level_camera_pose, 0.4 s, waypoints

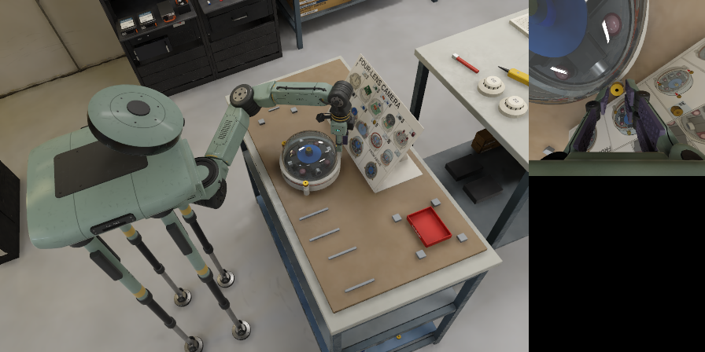R 111 1224 1027, 0 100 0, 32 0 95, 27. Base. Camera 1312, -11 80 59, 99 14 0
R528806507500600500532500595027 B500500500

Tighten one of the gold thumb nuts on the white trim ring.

R528806508500600500482500598026
